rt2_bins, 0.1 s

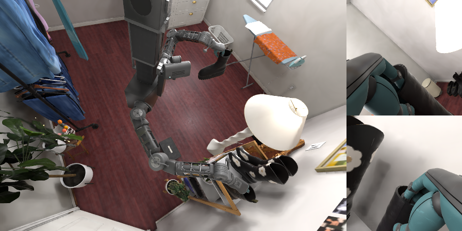R 778 -437 1293, 47 5 -88, 85 -28 44, 23, tips 15 29 123, 24 67 125, 6 67 125, -10 40 65. L 440 482 1360, 39 28 -88, -89 -15 -43, 5, tips 15 -33 125, 23 -56 124, 6 -50 126, -11 -43 56. Base. Camera 248 -607 2167, 1 45 -89, 93 32 17

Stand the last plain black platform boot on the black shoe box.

0 128 128 128 128 128 128 206 127 116 131 129 134 129 128 133 130 128 128 131 128 128 128 128 128 128 255 128 128 128 128 128 128 128 128 128 128 128 128 128 128 128
